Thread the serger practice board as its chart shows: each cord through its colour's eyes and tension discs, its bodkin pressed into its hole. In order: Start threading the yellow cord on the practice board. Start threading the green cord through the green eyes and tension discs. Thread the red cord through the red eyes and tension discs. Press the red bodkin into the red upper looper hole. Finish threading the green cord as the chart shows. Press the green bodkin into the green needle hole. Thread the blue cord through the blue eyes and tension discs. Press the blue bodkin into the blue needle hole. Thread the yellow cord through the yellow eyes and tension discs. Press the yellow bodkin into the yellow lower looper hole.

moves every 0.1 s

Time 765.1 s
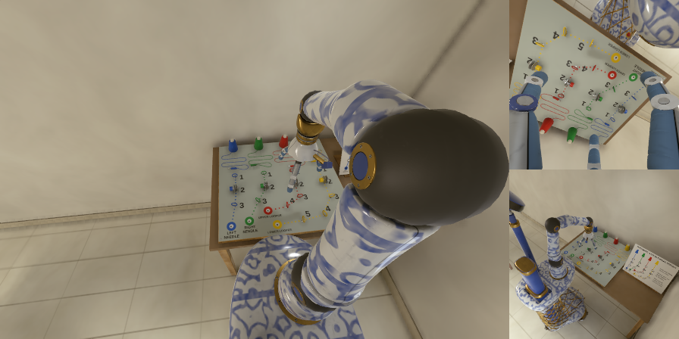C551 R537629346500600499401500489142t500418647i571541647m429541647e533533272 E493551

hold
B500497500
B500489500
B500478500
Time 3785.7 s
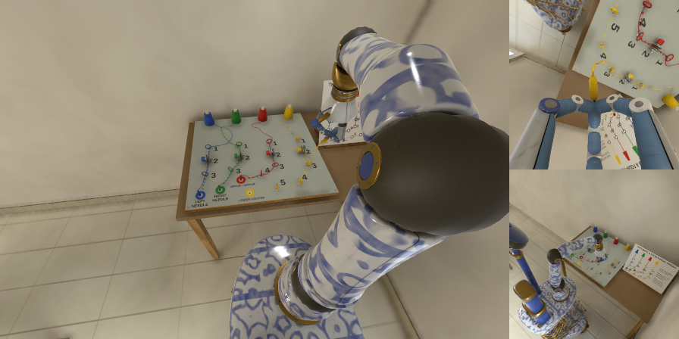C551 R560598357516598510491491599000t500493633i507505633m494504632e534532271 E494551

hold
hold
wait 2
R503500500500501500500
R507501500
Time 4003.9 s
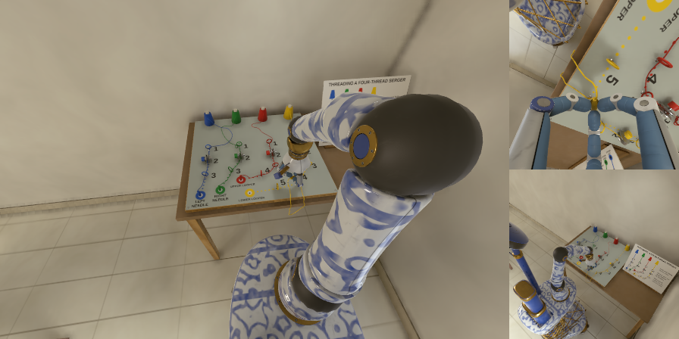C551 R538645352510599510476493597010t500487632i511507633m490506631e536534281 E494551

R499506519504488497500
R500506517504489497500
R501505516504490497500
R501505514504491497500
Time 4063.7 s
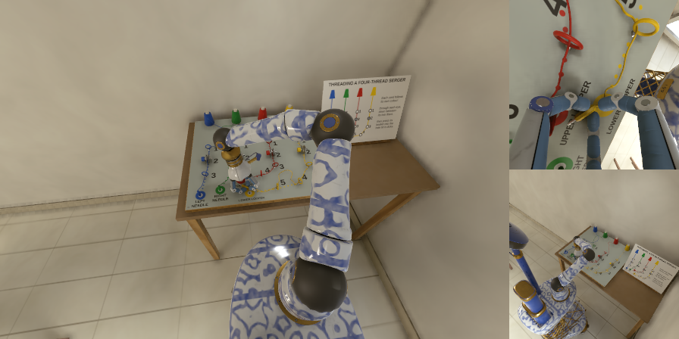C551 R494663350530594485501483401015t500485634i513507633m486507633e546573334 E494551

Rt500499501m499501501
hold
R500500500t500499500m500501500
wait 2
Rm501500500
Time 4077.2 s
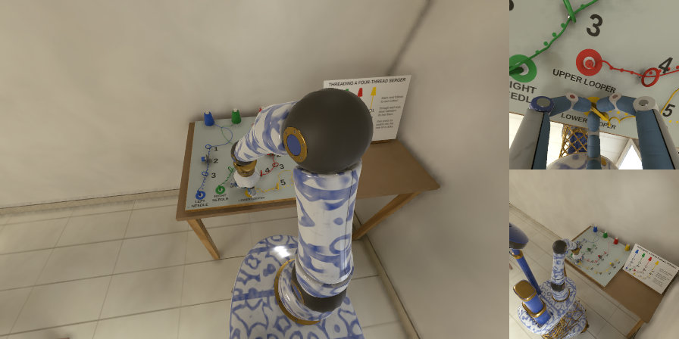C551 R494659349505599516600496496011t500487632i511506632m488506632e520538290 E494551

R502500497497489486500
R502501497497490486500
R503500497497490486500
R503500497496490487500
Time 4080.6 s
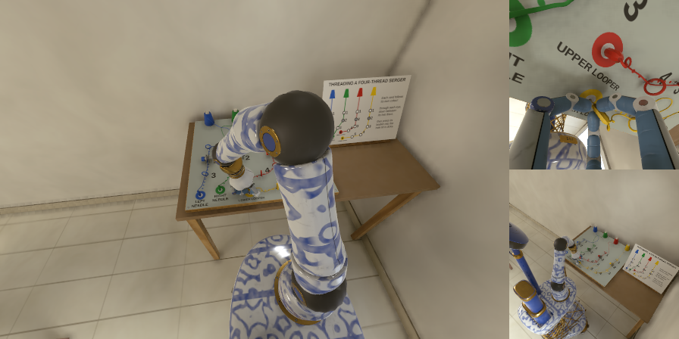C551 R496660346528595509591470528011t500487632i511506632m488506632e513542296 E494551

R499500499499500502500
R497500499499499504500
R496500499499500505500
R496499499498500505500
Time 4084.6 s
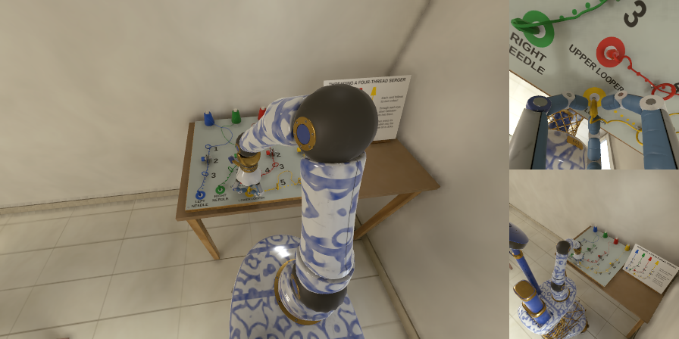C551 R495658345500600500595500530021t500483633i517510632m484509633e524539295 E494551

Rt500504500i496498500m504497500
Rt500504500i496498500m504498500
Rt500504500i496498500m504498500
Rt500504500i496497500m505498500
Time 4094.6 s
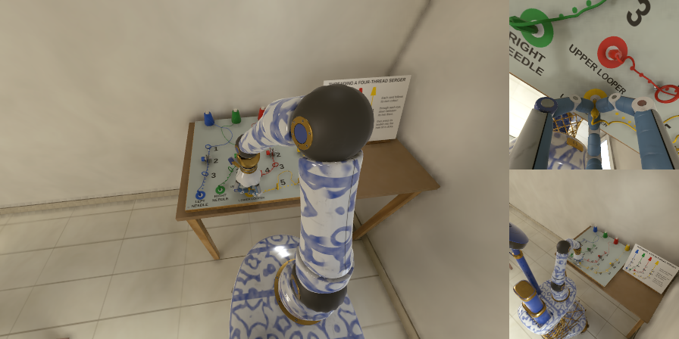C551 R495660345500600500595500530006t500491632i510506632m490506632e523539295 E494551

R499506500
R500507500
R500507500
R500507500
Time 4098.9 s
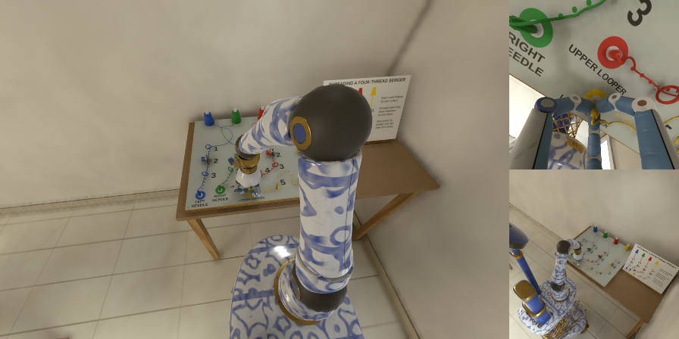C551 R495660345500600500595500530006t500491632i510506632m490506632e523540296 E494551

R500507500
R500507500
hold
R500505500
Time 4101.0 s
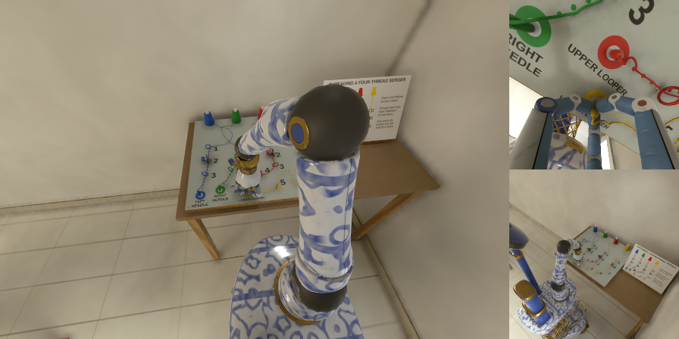C551 R495661345501600500595499530006t500491632i510506632m490506633e522540296 E494551

R499497500
hold
R500496500
R500496500
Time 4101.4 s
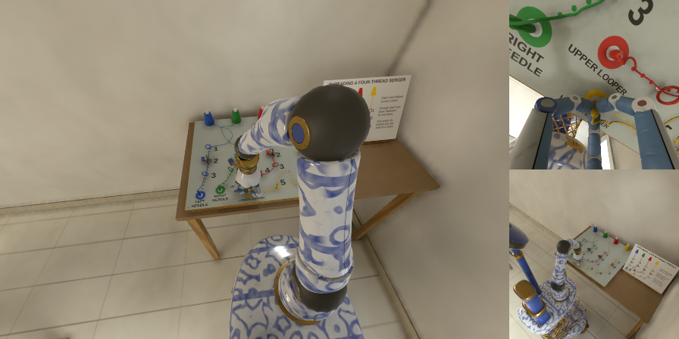C551 R495660345501600500595499530006t500491633i510506632m490506633e523540296 E494551

hold
R500497500
hold
R500497500
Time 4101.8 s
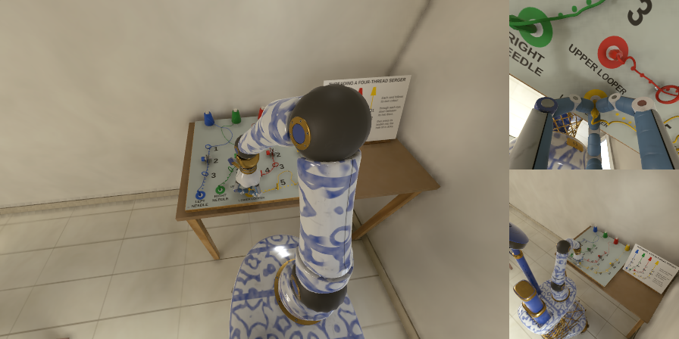C551 R495660345501600500595499530006t500491633i510506632m490506633e523539295 E494551

hold
hold
hold
R499497500500500501500
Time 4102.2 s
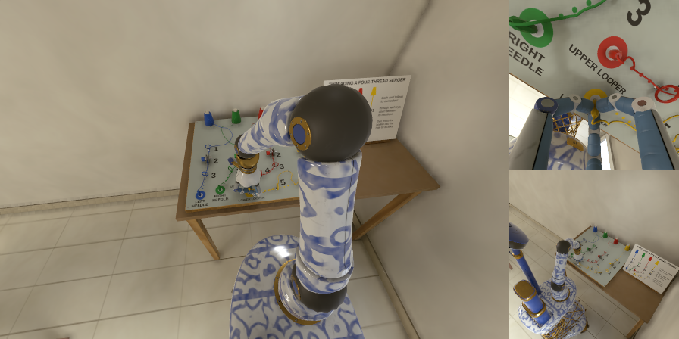C551 R495660345501600500595499530006t500491633i510506632m490506633e523539295 E494551

R499496500
hold
hold
R500499500
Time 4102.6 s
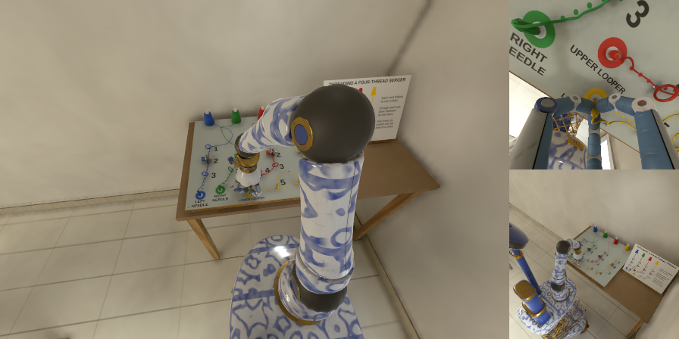C551 R495659345500600500595500530006t500491633i510506632m490506633e523539295 E494551

hold
hold
R500502500
R500504500
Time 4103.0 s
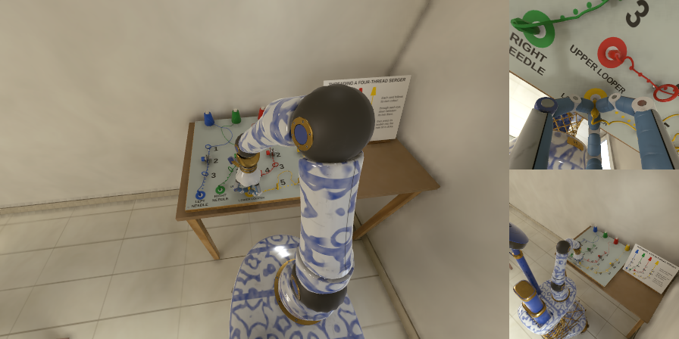C551 R495659345500600500595500530006t500491633i510506632m490506632e523539295 E494551

R499505500
R499506500
R500506500
R500507500
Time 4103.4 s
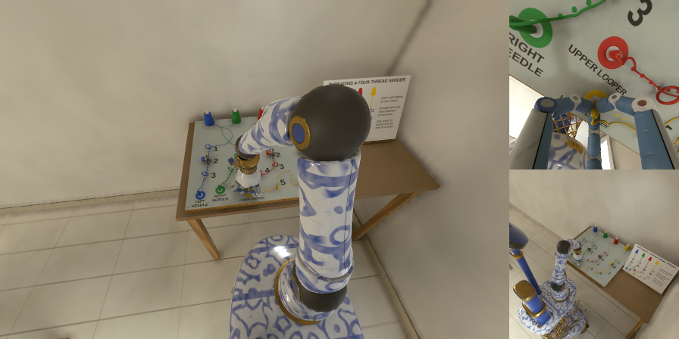C551 R495661345500600500595500530006t500491632i510506632m490506632e523540296 E494551

R499508499
R499508500
hold
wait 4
R500503500
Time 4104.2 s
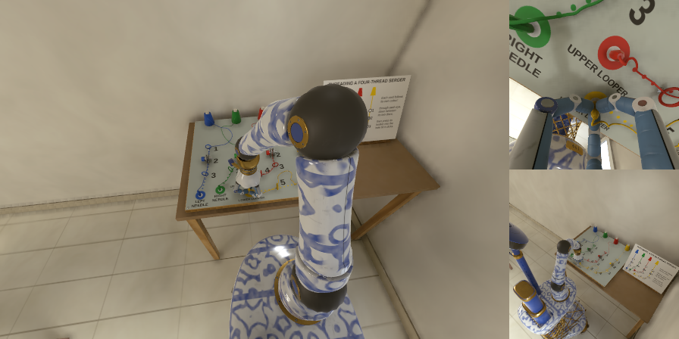C551 R495662345500600500595500530006t500491632i510506631m490506632e522540297 E494551

R500500500
R499500499
hold
hold
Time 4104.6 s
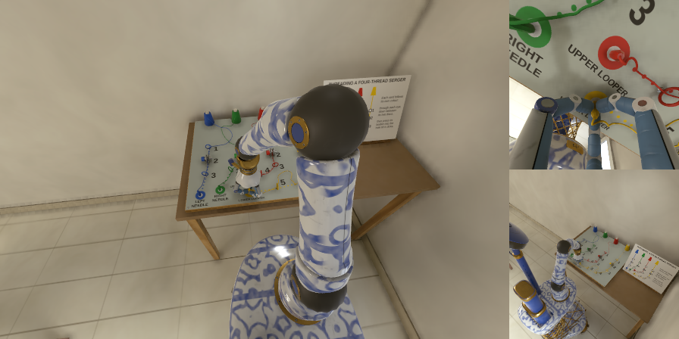C551 R495661345500600500595500530006t500491632i510506632m490506632e522540296 E494551

R500500500
hold
hold
hold
R499499500
hold
hold
hold
hold
hold
R500499500
R500498500
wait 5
R499498500t500509494m514492489
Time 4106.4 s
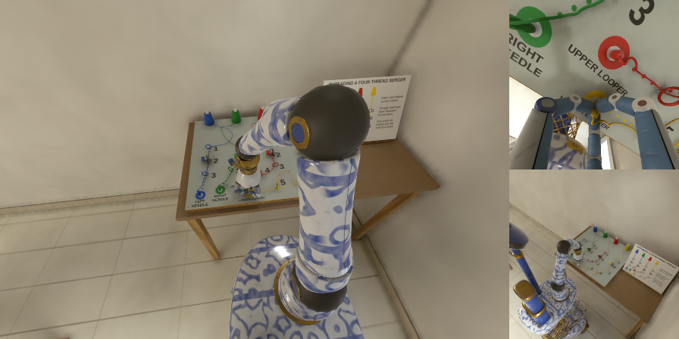C551 R495661345500600500595500530006t500491632i510506632m490506633e523540296 E494551

R499497500
R500497500
hold
hold
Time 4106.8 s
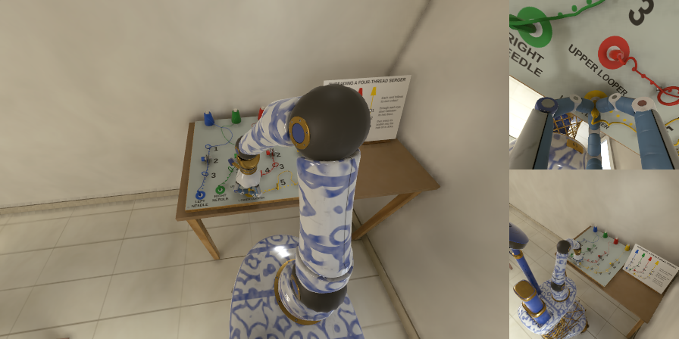C551 R495661345500600500595500530006t500491633i510506632m490506633e523540296 E494551

hold
hold
R500497500
R500496500
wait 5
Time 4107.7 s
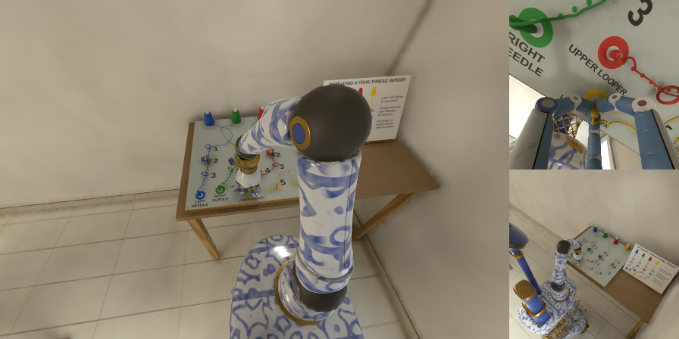C551 R495660345500600500595500530006t500491633i510506632m490506633e523539296 E494551

R499497500
R499496500
hold
R500497500
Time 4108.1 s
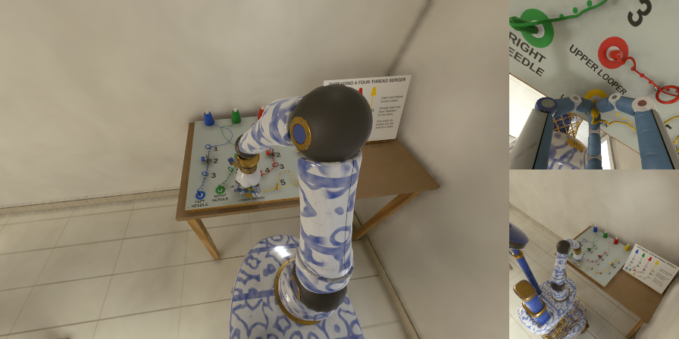C551 R495660345500600500595500530006t500491633i510506632m490506633e523539295 E494551

hold
hold
hold
R500498500
hold
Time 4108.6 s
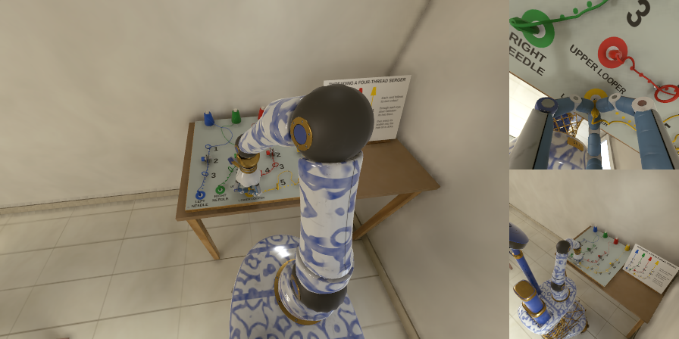C551 R495659345500600500595500530006t500491633i510506632m490506633e523539295 E494551

hold
hold
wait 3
R500497500
R500496500
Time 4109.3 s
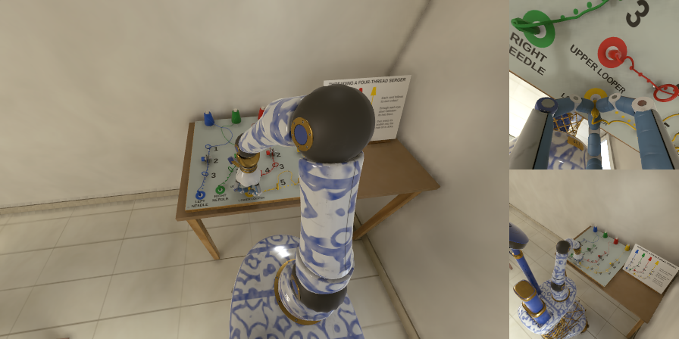C551 R495659345500600500595500530006t500491633i510506632m490506633e523539295 E494551

R500496500
R500497500
hold
hold
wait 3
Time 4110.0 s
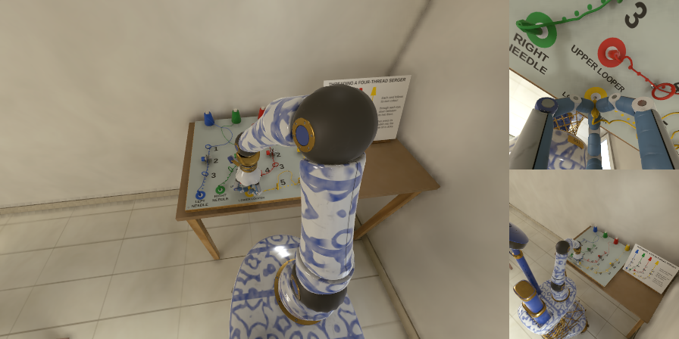C551 R495658345500600500595500530006t500491633i510506632m490506633e523539294 E494551

R500502500
R500504500
R500505499
R500506500
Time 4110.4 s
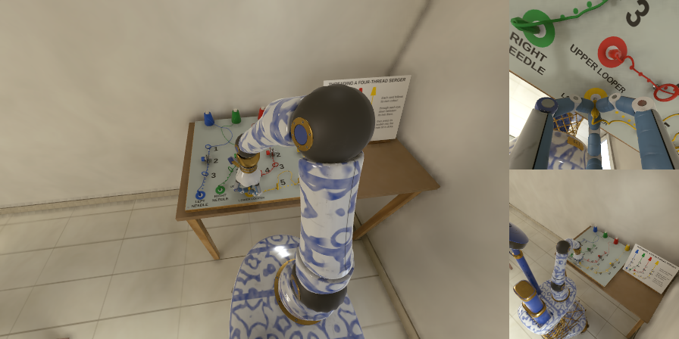C551 R495659345500600500595500530006t500491633i510506632m490506633e523539295 E494551

R500506500
R500506500
R500506500
R500507500
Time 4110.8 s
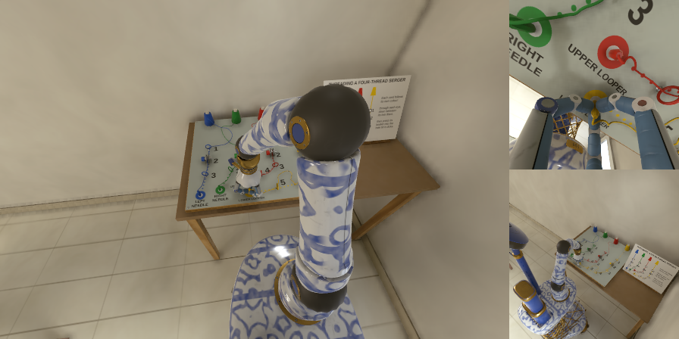C551 R495661345500600500595500530006t500491632i510506632m490506632e523540296 E494551

R500507500
R499507500
R499507500
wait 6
R500505500
R500503500
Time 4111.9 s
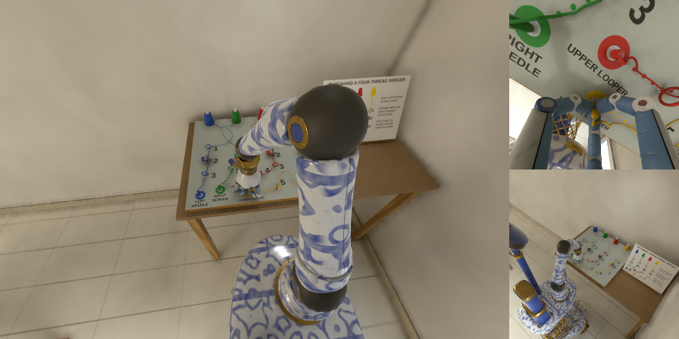C551 R495662345500600500595500530006t500491632i510506632m490506632e522540297 E494551

R500501500
R500500500
hold
R500500500
hold
hold
hold
R500499500
hold
hold
hold
hold
hold
hold
R500499500
R500498500
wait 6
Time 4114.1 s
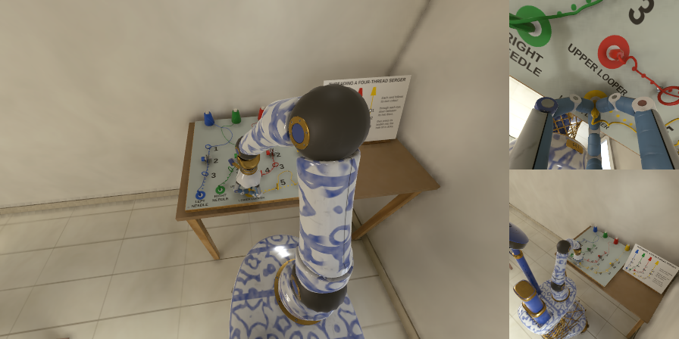C551 R495661345500600500595500530006t500491633i510506632m490506633e523540296 E494551

R499499500
hold
R500499500
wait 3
R500501500
R500502500
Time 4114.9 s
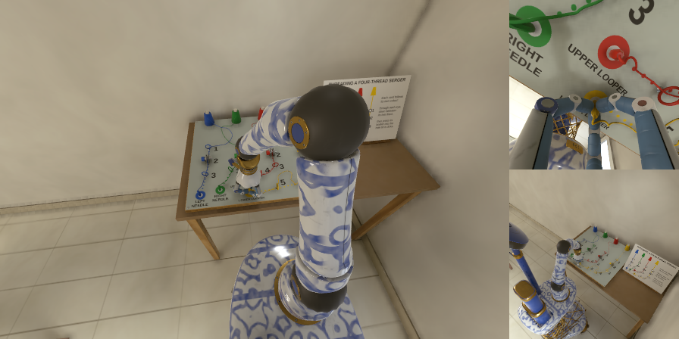C551 R495661345500600500595500530006t500491632i510506632m490506632e522540296 E494551

R500503500
R500504500
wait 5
R499502500t500507495i490494493m511493492
R499501500t500505497i493496496m507495495
Rt500502499i497498499m503498499
Rt500499500i501500500m500500499
Rm499500500
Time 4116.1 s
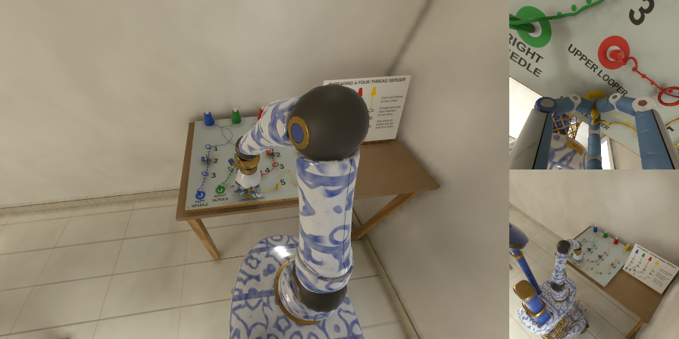C551 R495661345500600500595500530008t500490633i511506633m489507633e522540296 E494551

R500501500t500498500i502501500m499501500
Rt500497500i502501500m498501500
Rt500493500i505503500m495503500
Rt500491500i507504500m492505500
Ri505503500m494503500
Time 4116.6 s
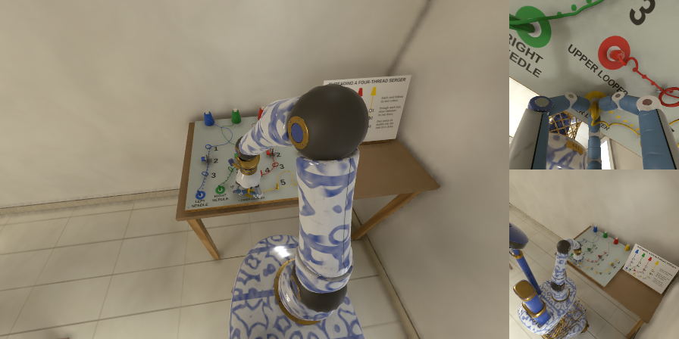C551 R495661345500600500595500530019t500483633i515509632m485509633e522540296 E494551

hold
hold
hold
R500498500
R500491500
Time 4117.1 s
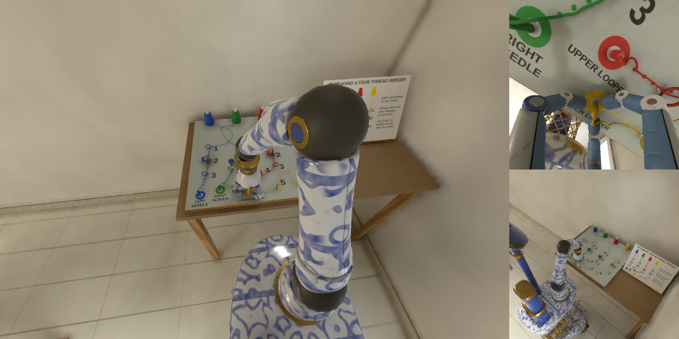C551 R495661345500600500595500530026t500479633i518510633m481511633e522540296 E494551

R500483500
R500479499
R500481500
R500488500
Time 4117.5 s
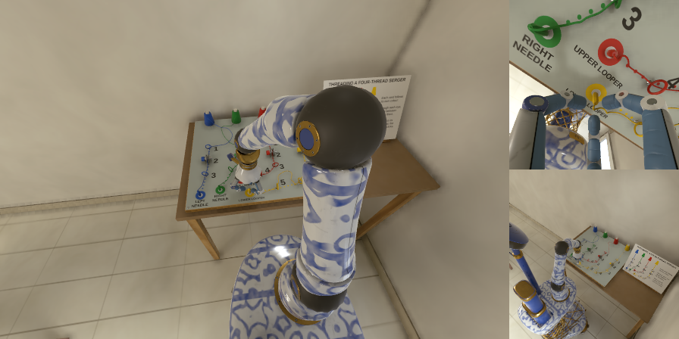C551 R495653345500600500595500530026t500479633i518510633m481511633e524537291 E494551

hold
hold
hold
R502493500500501500500t500495500i504503500m496502500
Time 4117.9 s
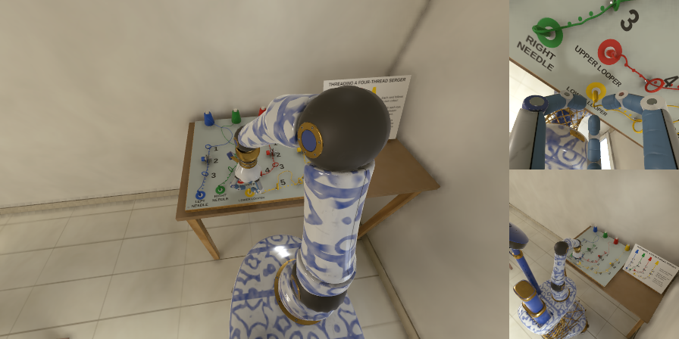C551 R495652345500600500596500530026t500479633i518510633m481511633e524537290 E494551

R505486500t500493500i506504500m494503500
R511481499500502500500m495503500
R518478499500504500500
R527477498500507500500
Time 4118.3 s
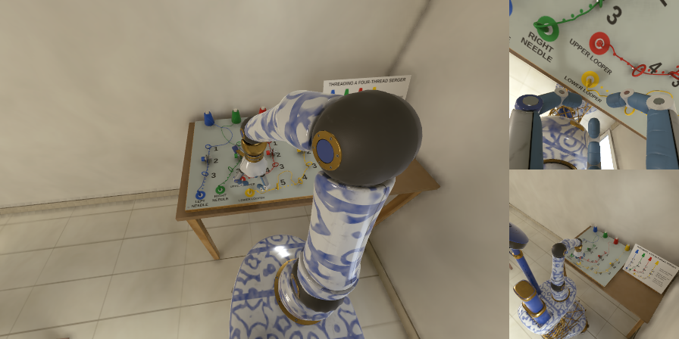C551 R501643345499600501597500525039t500473633i524514633m476514633e527535284 E494551

R535478497499508500500
R541480496499509500500
R544482496500511499500
R547483496500511499500
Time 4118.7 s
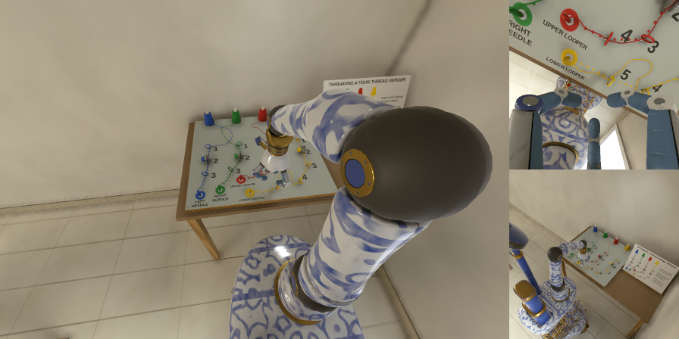C551 R519635343499600501600501510040t500472633i524514633m476514633e531533273 E494551

R548485496500511499500
R549487496500511499500
R549489495499511499500
R549490496499511499500
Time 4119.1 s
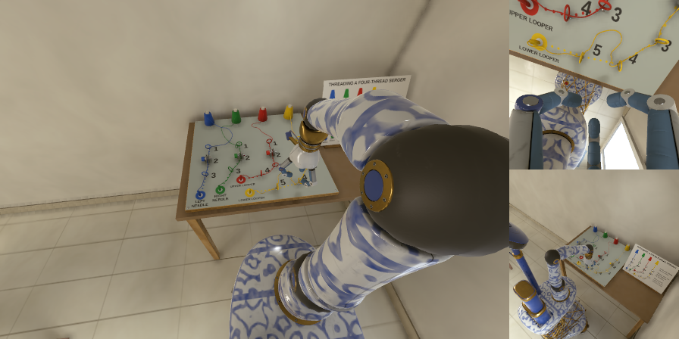C551 R540629340499600500600501493040t500472633i524514633m476514633e534532267 E494551

R549490496500512499500
R550491495500512499500
R550491495499511499500
R550492496499511499500
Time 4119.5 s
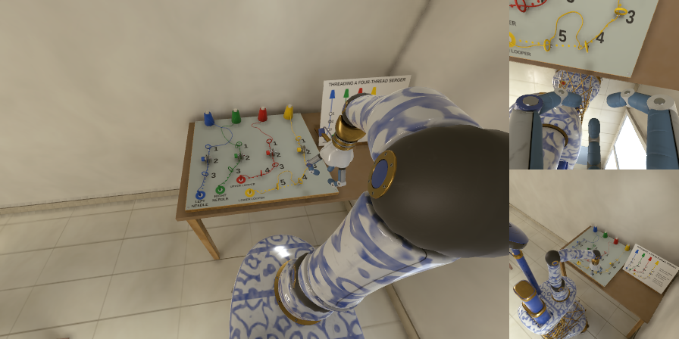C551 R561625338499600500597501476040t500472633i524514633m476514633e535532267 E494551

R549493496500512499500
R547494496500511499500
R543495496500510498500
R537497497500509498500
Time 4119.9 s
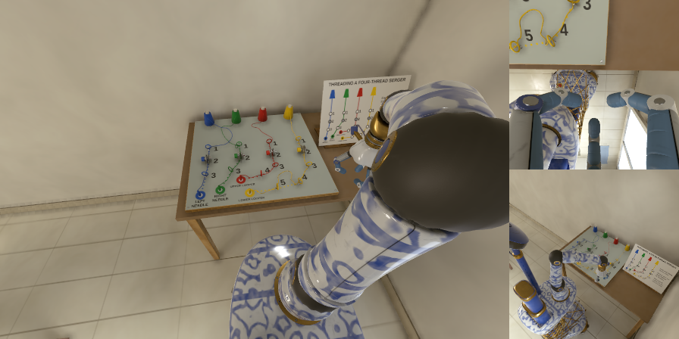C551 R581623336499600501592501460040t500472633i524514633m476514633e538533271 E494551

R531497497500507499500
R524497498500505499500
R518498498500504499500
R509499499
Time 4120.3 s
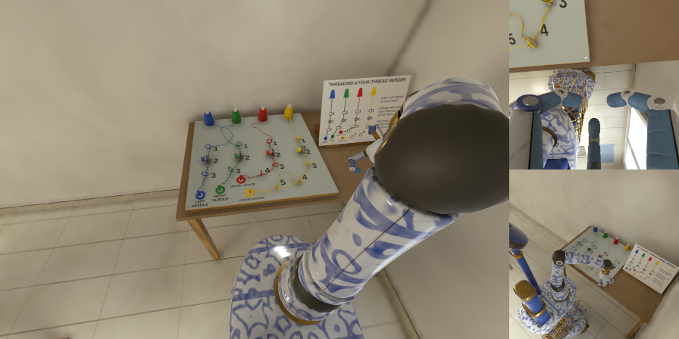C551 R590622335500600501589500454040t500472633i524514633m476514633e541533275 E494551

R503500500500501500500
R500500500
hold
hold
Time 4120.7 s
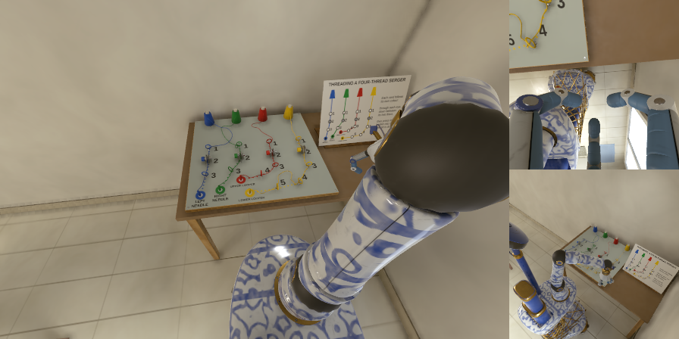C551 R591622335500600501588501453040t500472633i524514633m476514633e541533276 E494551

hold
hold
hold
hold
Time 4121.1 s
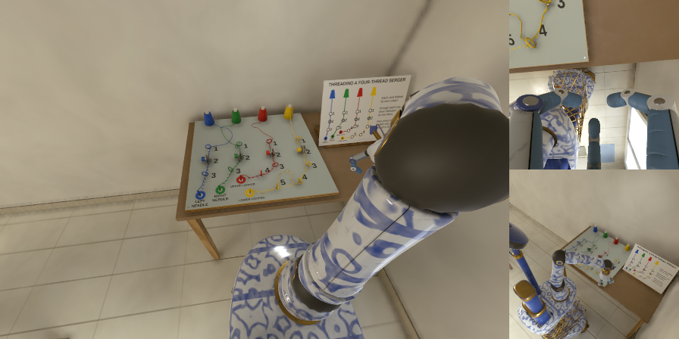C551 R591622335500600501588500453040t500472633i524514633m476514633e541533276 E494551

done
